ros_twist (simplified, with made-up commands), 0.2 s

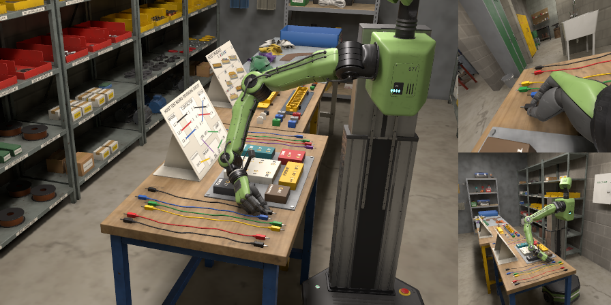R 275 -423 812, 22 76 -61, 96 -27 0, 0, tips 17 37 124, 17 59 126, 6 44 70, -10 40 61. Base. Camera 1807 -428 1676, -92 -7 -40, -8 100 1

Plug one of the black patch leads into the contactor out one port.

twist: {linear: {x: -0.001, y: -0.002, z: 0.011}, angular: {x: 0.05, y: -0.03, z: 0.00}}
gripper: {position: 0.000}
thumb: {thumb_x: 0.000, thumb_y: 0.000, thumb_z: 0.000}
index: {index_x: 0.000, index_y: 0.000, index_z: 0.000}
middle: {middle_x: 0.000, middle_y: 0.000, middle_z: -0.006}
ring: {ring_x: 0.000, ring_y: 0.000, ring_z: -0.007}
cmd_vel: {linear: {x: 0.000, y: 0.000}, angular: {z: 0.00}}
